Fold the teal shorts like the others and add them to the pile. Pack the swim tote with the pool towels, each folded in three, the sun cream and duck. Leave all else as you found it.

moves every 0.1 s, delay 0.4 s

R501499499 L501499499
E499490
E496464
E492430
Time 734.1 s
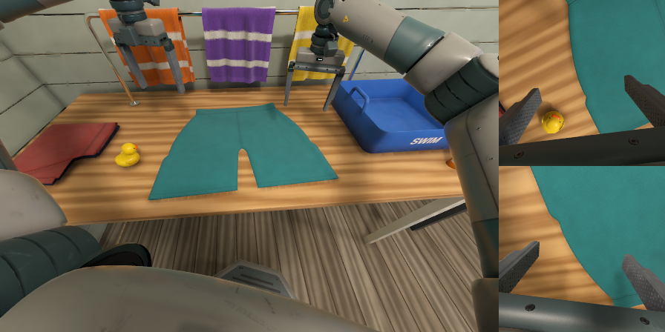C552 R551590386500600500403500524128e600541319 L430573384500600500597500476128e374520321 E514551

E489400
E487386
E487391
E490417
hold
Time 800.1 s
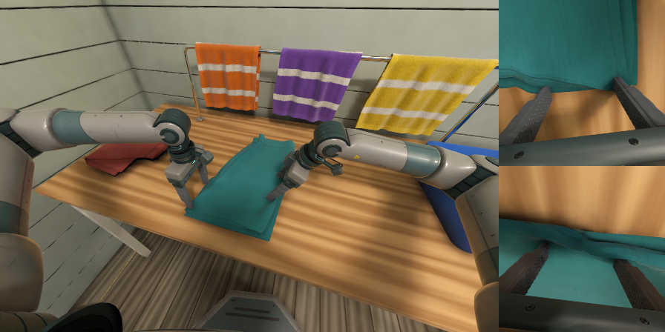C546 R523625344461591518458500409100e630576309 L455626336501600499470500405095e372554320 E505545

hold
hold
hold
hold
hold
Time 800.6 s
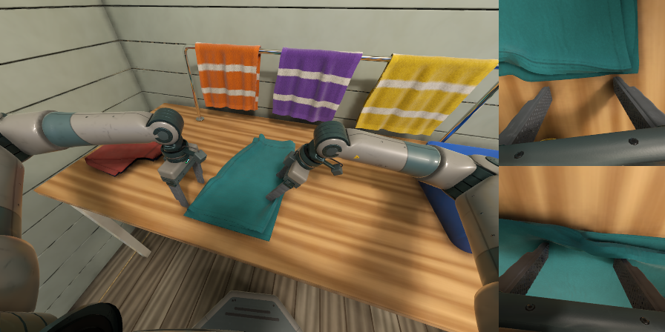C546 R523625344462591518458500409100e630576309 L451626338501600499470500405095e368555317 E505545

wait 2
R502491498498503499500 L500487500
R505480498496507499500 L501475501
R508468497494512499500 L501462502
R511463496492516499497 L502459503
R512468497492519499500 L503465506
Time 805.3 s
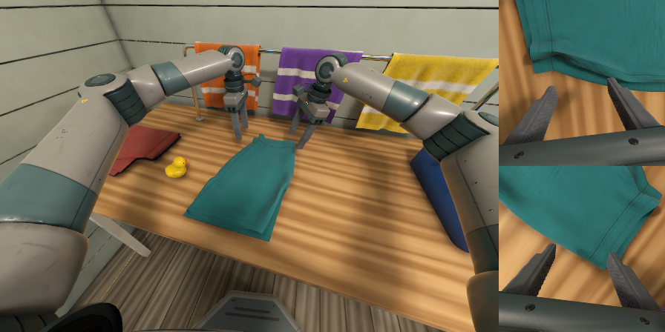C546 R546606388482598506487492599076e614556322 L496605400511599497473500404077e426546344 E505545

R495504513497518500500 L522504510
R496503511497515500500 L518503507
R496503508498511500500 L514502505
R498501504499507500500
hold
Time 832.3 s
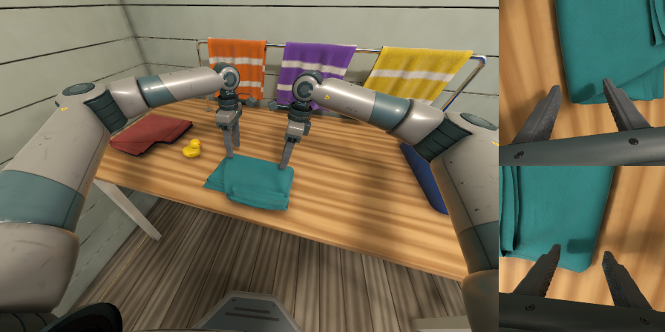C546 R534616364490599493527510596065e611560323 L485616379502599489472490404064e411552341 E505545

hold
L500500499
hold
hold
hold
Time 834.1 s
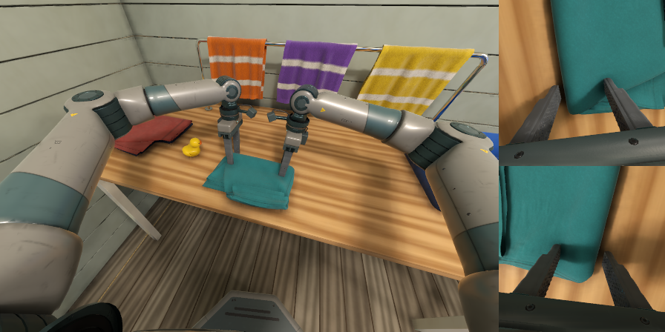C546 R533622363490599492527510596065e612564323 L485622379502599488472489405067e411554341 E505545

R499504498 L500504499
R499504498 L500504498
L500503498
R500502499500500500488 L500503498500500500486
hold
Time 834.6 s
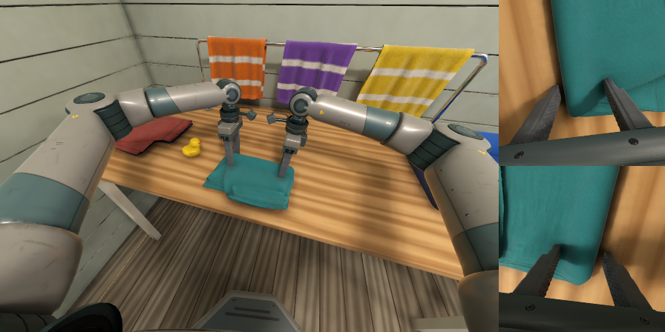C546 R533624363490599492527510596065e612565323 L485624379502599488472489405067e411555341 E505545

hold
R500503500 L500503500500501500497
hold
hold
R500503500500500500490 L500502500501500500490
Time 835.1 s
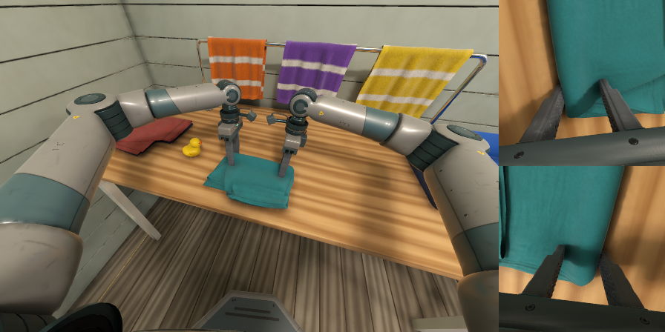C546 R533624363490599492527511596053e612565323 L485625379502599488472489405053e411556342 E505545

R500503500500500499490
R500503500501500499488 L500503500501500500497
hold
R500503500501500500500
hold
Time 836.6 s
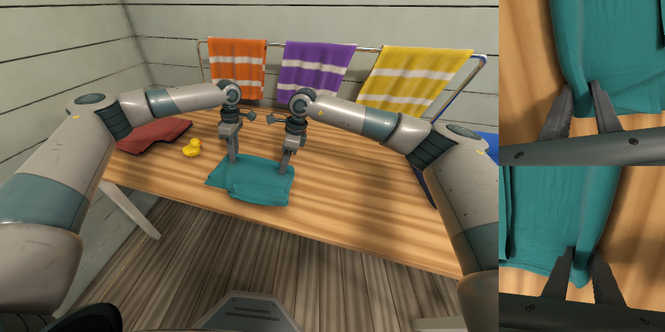C546 R533624363490599492527511596027e611565324 L485624379502599489472490405027e411555342 E505545

L499504499
L499503499
R501503499501500499492 L499503499500499501493
R501503499501500499492 L499503499500499501493
R501504499500500499494 L499505500500500501495
R501504499500500500494 L499504500500500500495
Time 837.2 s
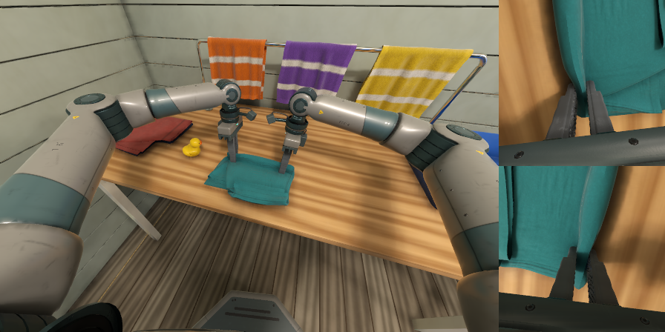C546 R533624363490599492527511596016e611565324 L485624379502599489471490405015e411556342 E505545

R501504500500500500495
L499503499
R500504499500500499500
hold
hold
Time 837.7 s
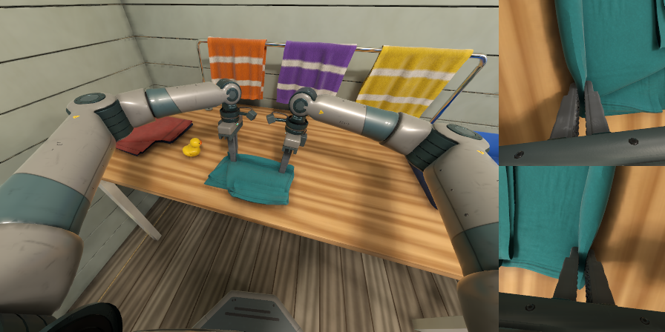C546 R533624363490599492527510596011e612565324 L485624379502599488472489405009e411555342 E505545

R501504499
hold
hold
hold
hold
hold
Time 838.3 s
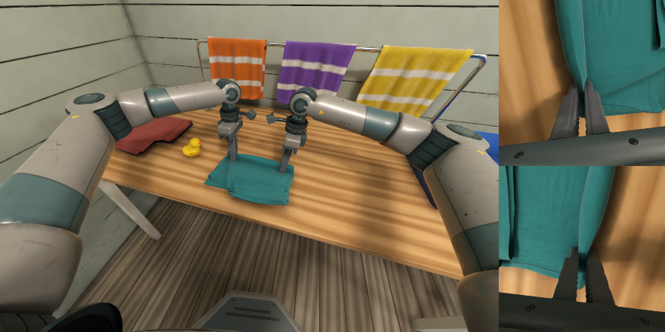C546 R533624363490599492527510596011e611565324 L485624379502599488472490405008e411555342 E505545

R501502499 L499502500
R500496499501501499500 L499496499501501500500
R500488498 L499488498502501500500
R499475496503502498500 L499475496503502500500
R498463493503503497500 L499463494504502500500
R497456490504502497500 L499456490504501499500
R496455486504501497500 L498455487505500498500
R495457483504500497500 L497457485504499498500e487477493
R495457482504499497500 L497457484504499498500e486476492
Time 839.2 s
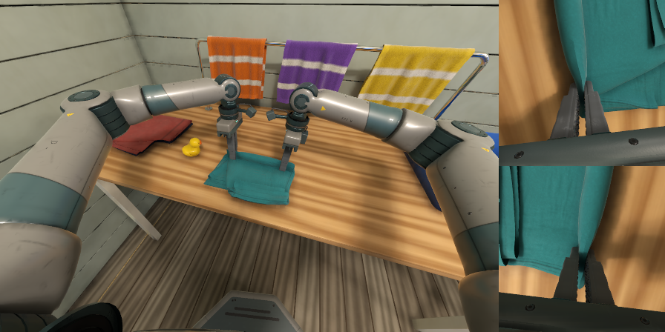C546 R533617362491599495529507595010e612560323 L485617377502600491470492405008e409552340 E505545

R496458482504499497500 L497457482504499498500e487478492
R497457485504499497500e496463498 L497457481504499497500e487478491
R499456490504498496500e495456496 L497456482504497497500
R500454495504495496500e493454495 L497455483504495497500
R503453498504492495500e493451492 L499453484504492497500
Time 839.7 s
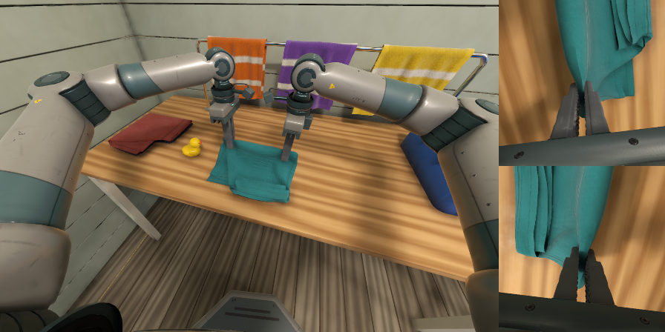C546 R531599356496600501529500596010e611549323 L484599372505600498471499404008e404541338 E505545

R505451500504491495500e493452490 L501451483504491496500
R507450501504490494500e493448486 L504451483504490496500
R508452502504490494500e493453486 L506452483504490496500
R509457502504490494500e493457485 L507458485504489496500
R509464503504490494500e495464485 L507464486504489496500
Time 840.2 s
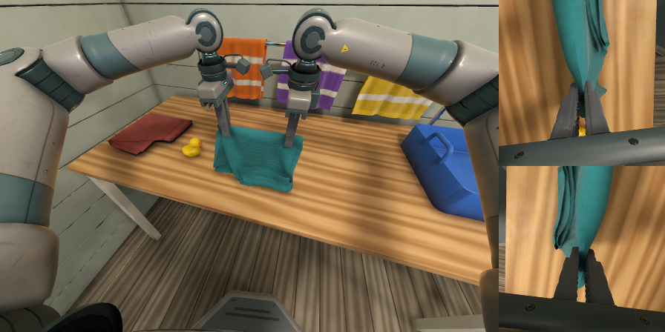C546 R531580354502600507522493597010e609528320 L483580365509599505479507403008e399531333 E505545

R509472503503488495500e497474488 L508472488504488496500
R508478504503487496500 L509477488503487497500
R508482504502486497500 L510482488502486497500
R509484505503485497500 L511483489502485498500
R509484505502485497500e504492493 L512485489502485498500
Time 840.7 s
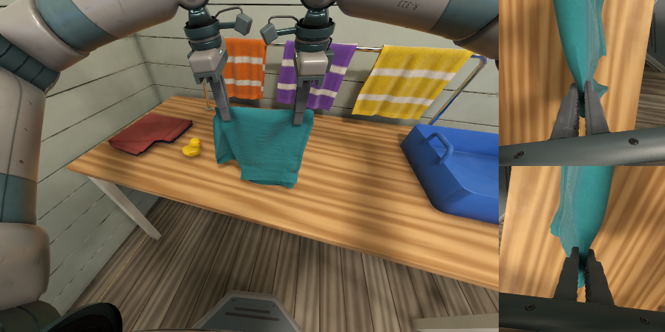C546 R535562355508599514506486599010e606510314 L486562359514598513495514401008e398520329 E505545

R509485506503485497500e504487490 L513485488502485498500
R509485507502485497500e504488490 L514486487502485497500
R509486507503485498500 L515486487502485497500
R509487508502485498500 L517487488502485498500
R510487509503485498500 L518487489502485498500
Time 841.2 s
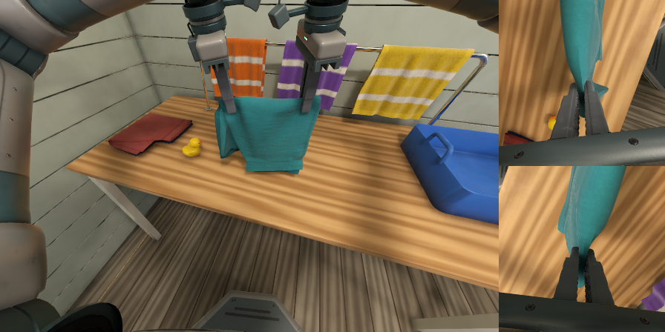C546 R538555358509598519484483597010e608506311 L490556355513597519517517403008e401513328 E505545

R511488510502485497500 L520488488503485498500
R511489511503485497500 L520489488503485497500
R511490511502485497500 L521489487503485497500
R511490512503485497500 L521490487502485497500
R511491512502485497500 L523491487502485498500
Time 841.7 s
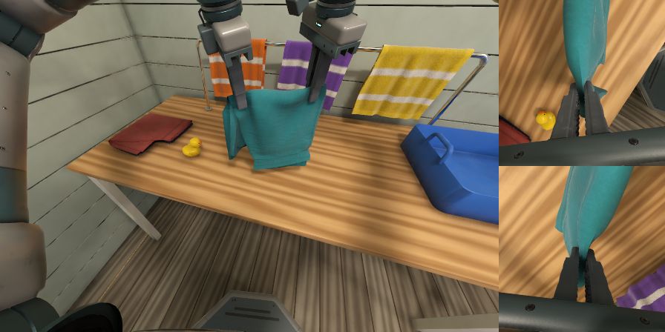C546 R542550362507597524462481591010e611505308 L497550350511596525538519410008e408506326 E505545

R511491512503485497500 L524492488502485498500
R512492513503485497500 L526493488502485498500
R512493514503485497500 L527494488502485497500
R513495515502485497500 L528495488503485497500e533482494
R512496515502485497500 L528495489503485497500e534483493
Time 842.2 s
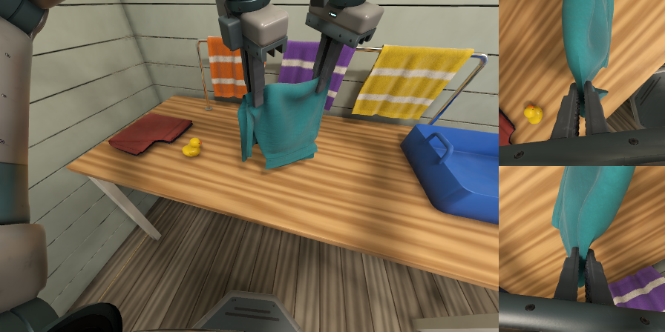C546 R547546368506596528442480579009e613506307 L507547345508595530558520421008e418498325 E505545

R512496514503486497500 L527495490503486498500e534484493
R511496513503488498500 L525496491502488498500e532489494
R509497511502490498500 L521498492502490498500
R506498508501492498500 L516498494501492498500
R503498505 L509499496
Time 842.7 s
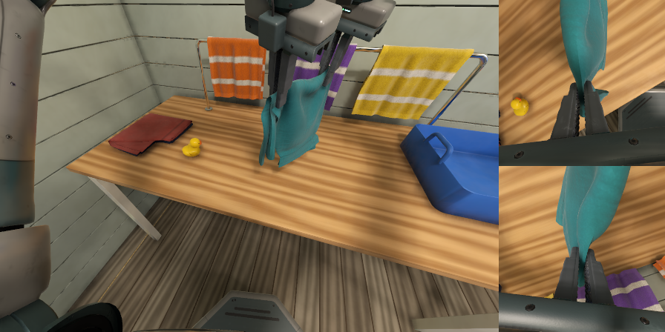C546 R553545374503595532426480564009e616509307 L519545341504594535574521436008e432491322 E505545

R500498502501498499500
R499499500
hold
hold
L499498498
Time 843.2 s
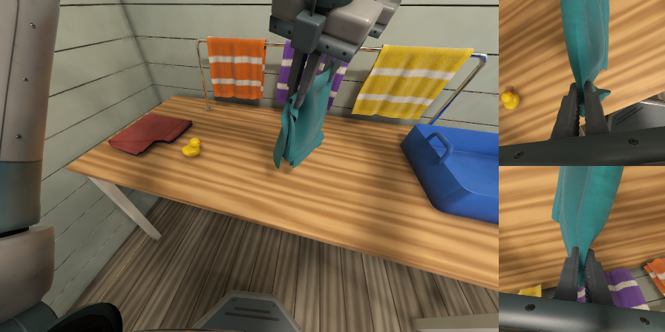C546 R555544378501594534419481556009e618511307 L526545339502593536581520445008e440488321 E505545

hold
R498498499
hold
hold
hold
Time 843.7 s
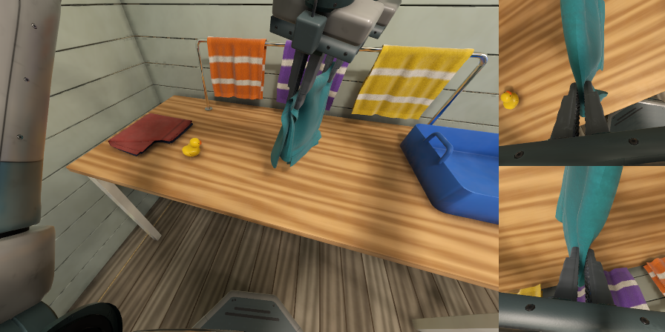C546 R556544378501594534419481556009e618511307 L526545339502593536581520445008e440488321 E505545

B502502502
B508507508
B516515515
B525524523
B532531530
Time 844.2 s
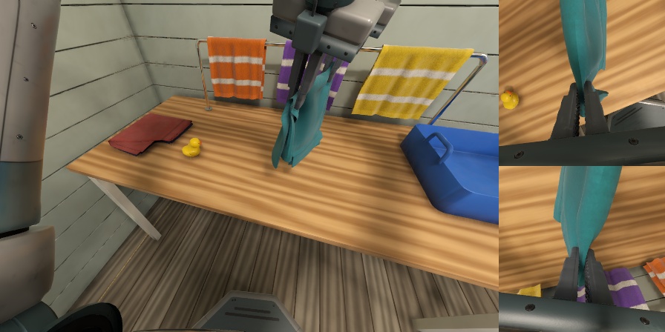C546 R555544378501594534419481556009e617511307 L526545339502593536581520445008e440488321 E505545

B539537537
B543542542
B547546545
B549548548
R498498498 L498498498 B550549549
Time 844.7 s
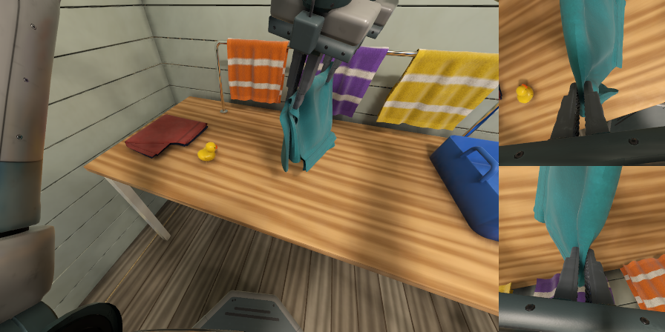C546 R555544379501594534419481556009e617511308 L525545339502593536581520445008e439488321 E505545

B549550549
B548548547
B545545544
B541540540
B535534535
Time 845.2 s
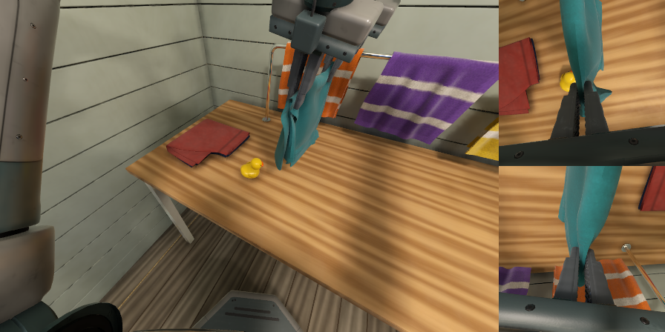C546 R555544378501594534419481556009e617510307 L525545339502593536581520445008e440488320 E505545

B529527528
B522520521
B514513513
hold
hold
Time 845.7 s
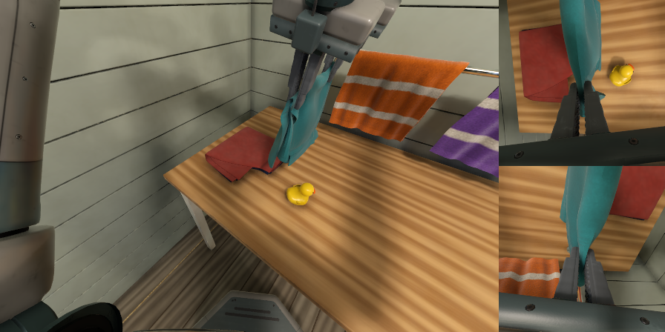C546 R555544378501594534419481556009e618510306 L526545338502593536581520444008e441488320 E505545

hold
hold
hold
hold
hold
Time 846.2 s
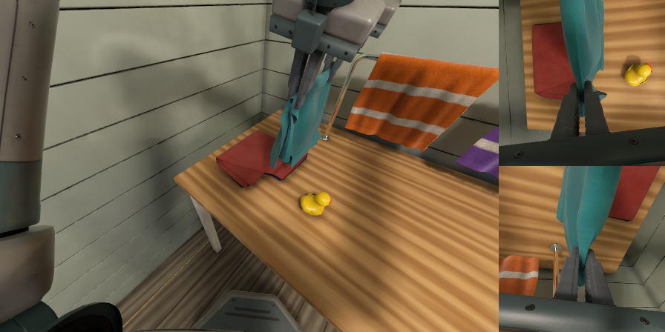C546 R555544378501594534419481556009e618510307 L526544338502593537581520444008e440488321 E505545

hold
hold
hold
hold
hold
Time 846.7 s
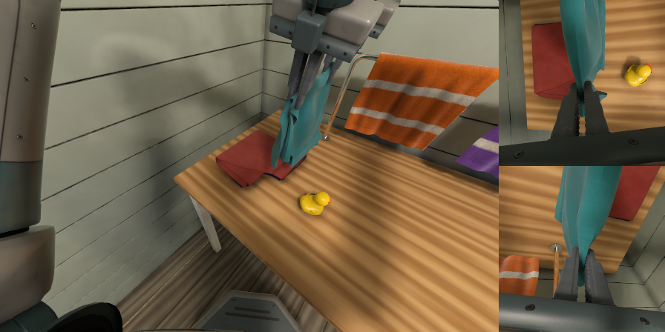C546 R555544378501594534419481556009e618511307 L526545339502593536581520445008e440488321 E505545

hold
hold
hold
R499505499 L499505499499501499500
R500513500499501499500 L499513500
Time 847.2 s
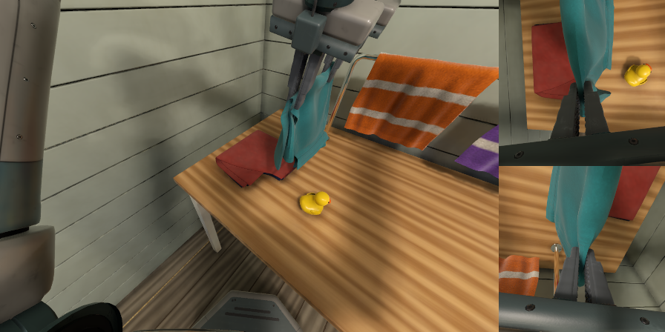C546 R555544378501594534419481556009e618511307 L526545339502593536581520445008e440488321 E505545

R502524501499502499500 L498523502498502499500
R502530502498503499500 L497529504498502500500
R502533501498503500500 L495531505497503499500
R500532501497503499500 L493530506497503499500
R496529504497503499500 L489528508497503498500
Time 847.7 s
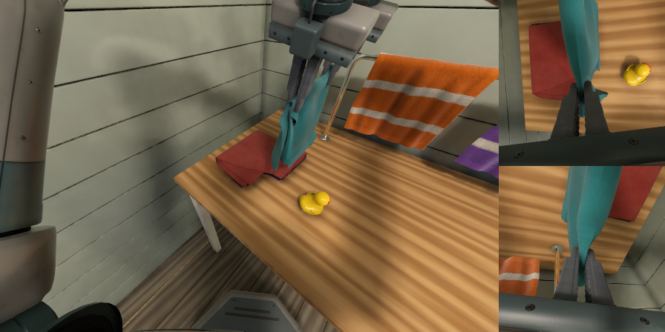C546 R556548378502594533420482557009e618512308 L526549339503594535580519443008e439490323 E505545

R490526508498502498500 L485526511497502498500
R484524513498502498500 L481524515497502499500
R479523517498501497500 L478523517496501499500e475521510
R476522519497501497500 L476522518496501499500
R475522519498501498500 L475522518497501498500
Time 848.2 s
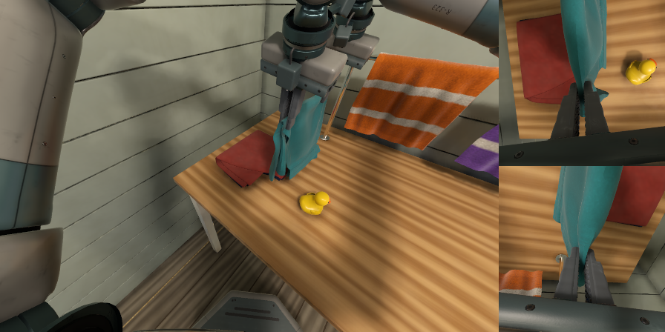C546 R555562380504596529422485561009e618519311 L523562343506595531578515439008e434500329 E505545

R476522518498501498500 L476522518497501498500
R478522517 L477522517
R478522516499501499500 L479522517498501499500
R479522516499501499500 L479522516
R478522516 L478522516498500499500
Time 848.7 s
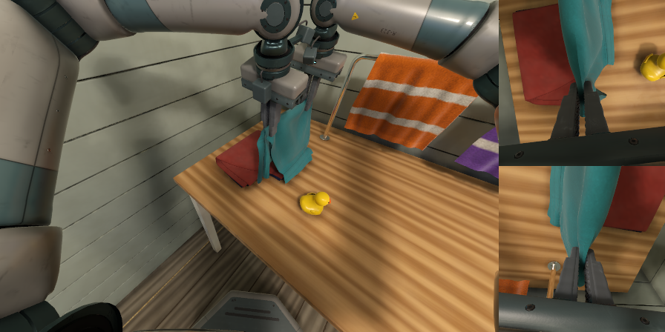C546 R546572388508597525423490563009e607522319 L513572351508596525577510436008e423509332 E505545

R478522516499500499500 L478522516498500500500
R478522516499500499500 L478522517498500500500
R479522516499500498500 L479523516498500500500
R479523516499500499500 L479523516498500499500
R479523516499500499500 L479523516498500499500e482519500
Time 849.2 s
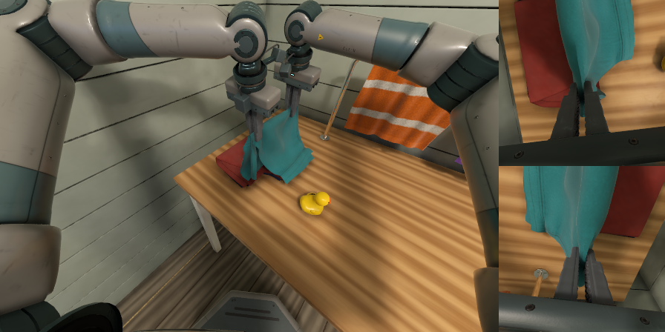C546 R537582395509597523424492564009e595527326 L504582358509597522576507436008e413518334 E505545

R479523516499500499500 L479523516498500499500
R480524516499500499500 L479523516498500499500
R480523516499500499500 L480523516498500499500
R480524515498500499500 L480524515498500499500
R480524515498501498500 L480524515498500499500
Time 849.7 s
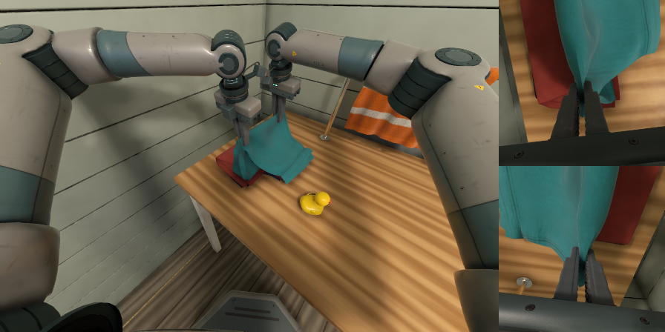C546 R528593403511597520424495565009e583533331 L495593366510598519576505435008e406526334 E505545

R480524515 L480525515497501500500
R481525515499501499500 L481524515
R481524514499500499500 L482525515498500500500
R484524513 L483523513
R485521511 L484522512e492514499
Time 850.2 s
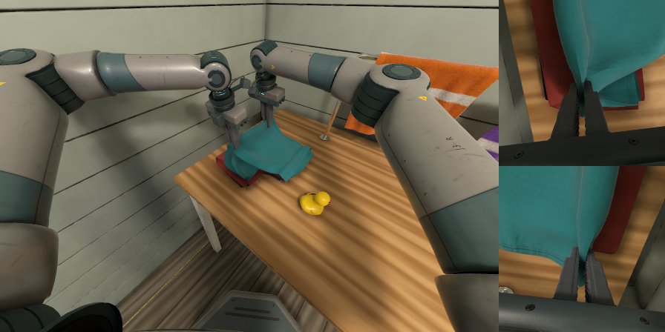C546 R519603410513598517425499566009e567540334 L486603373511598515575501434008e399535334 E505545

R488518509 L487517509e494510499
R491513507 L491513507e495509499
L495508504e498507500
R498506501 Le501504501
L499502501500500500500
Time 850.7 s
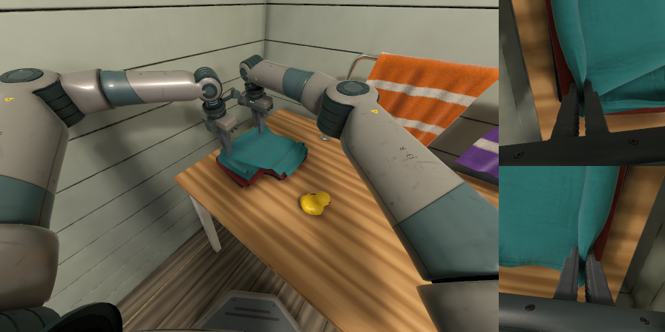C546 R512613416514598515425500566010e551548335 L479614379511599513575500434008e395541333 E505545

L500502500
hold
hold
R499500500 L500499500
R499497500500500501515 L500496500500500501517
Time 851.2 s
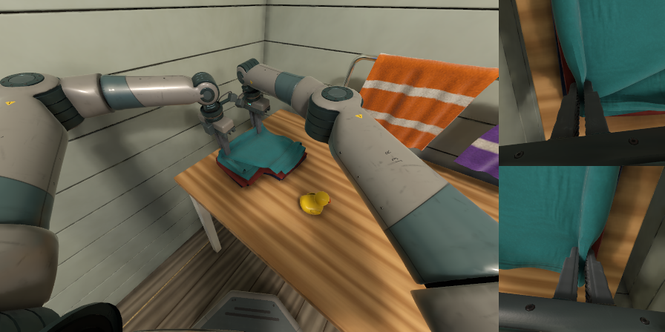C546 R511614418514598516425501566010e546549335 L477615380512598513575500434008e394543334 E505545

R498496500 L499495500
R499496501500500501521 L499495501500500501537
R498494501501500500500 L498494501
R497494501501500500510 L497494502500500500510
R497492501 L497492502
R497488500 L497488502
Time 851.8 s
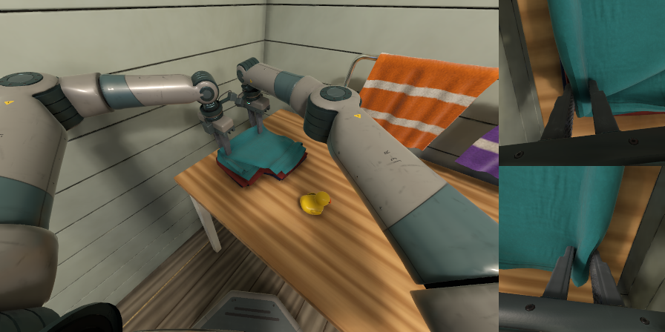C546 R510614417514598515425501566039e545548334 L477615380512598513575500434039e394542333 E505545

R498478497 L499478499
R501468493 L500467495
R504459488 L503459489e501479496
R508457483 L507457484e503476496
R515459478 L514460479
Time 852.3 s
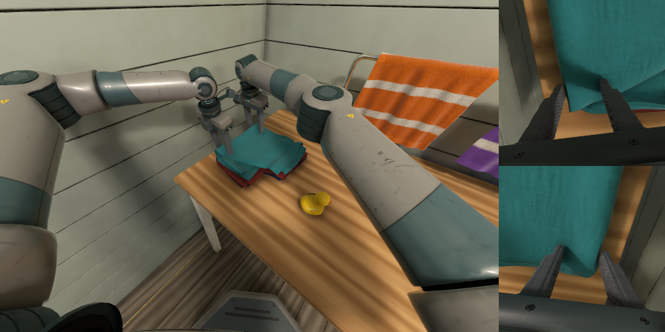C546 R508611419514598516425500566055e540547333 L476611381512599513575500434055e393540332 E505545

R523465474 L522465475
R530473472 L529473473
R532482472 L531481473
R523490479 L523490481
L512495489
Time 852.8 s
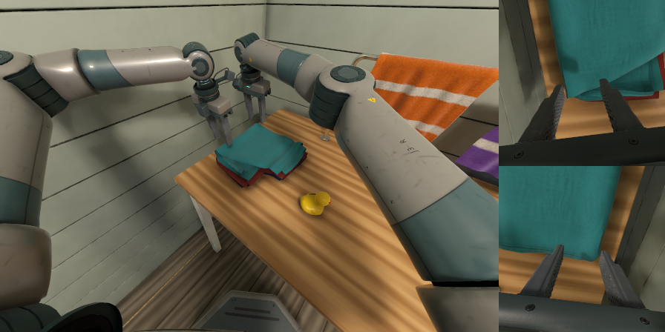C546 R511595414514598516425500566055e554536333 L478595376512598513575500434055e395530331 E505545

R503498495
hold
hold
hold
L501499499
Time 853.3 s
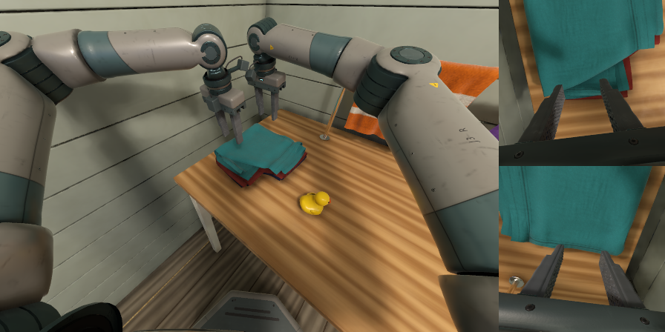C546 R520588406514598516425500566055e568532333 L487589368511599513575500434055e399527332 E505545

R502499499 L501499499
L501499499
R503499499 L502499499
hold
hold
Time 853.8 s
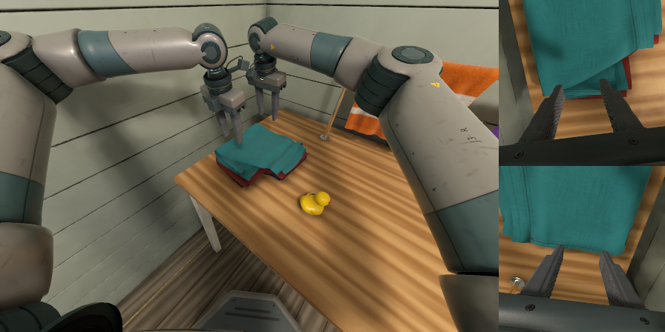C546 R520588405514598516425500566055e569532332 L487589368512599513575500434055e399527332 E505545

hold
hold
B499501495
B498503484
B497505470
B496508456
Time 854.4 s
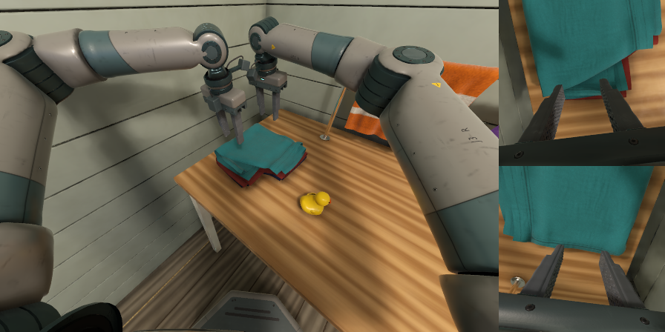C546 R521588405514598516425500566055e569532332 L488589368512599513575500434055e400527332 E505545

B494510445
B493512435
R500499498 B493513428
B492514423
B492514421
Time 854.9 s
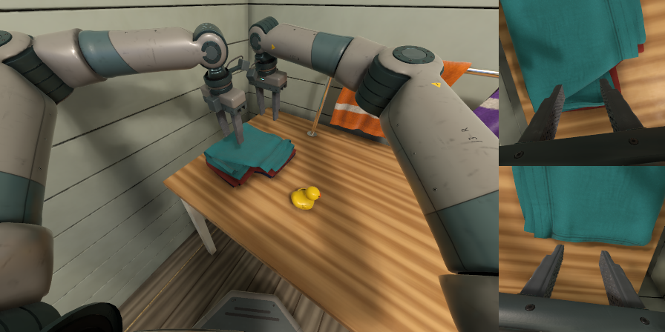C546 R521589405514598516425500566055e569532332 L488589368512599513575500434055e400527332 E505545

B492514422
B493513425
B493512432
B494510440
B495509451
